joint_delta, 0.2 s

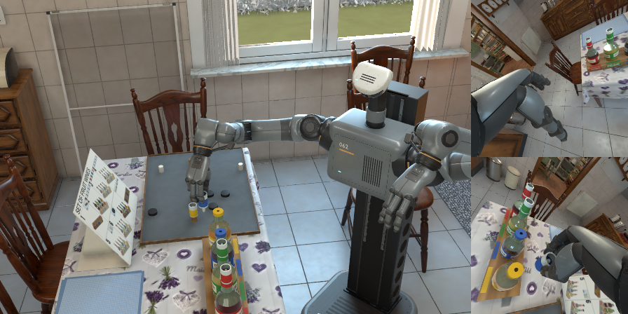R joints 31 72 -4 113 77 -83 14, 575 -331 290, 0 -1 -100, 94 35 -1, 23, tips 16 25 123, 25 65 125, 6 64 125, -14 43 56. L joints 57 114 -16 123 113 -78 32, 461 299 459, 1 -1 -100, -99 17 -1, 96, tips 17 13 122, 29 -106 123, 6 -107 125, -18 -107 121. Torso joints 587. Base. Camera 1532 725 1321, -62 -58 -53, -66 75 -4

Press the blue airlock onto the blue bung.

R602448412486489489507485t504526492i499486495m500488495r500500500 L500501499500502501499500 B500500500
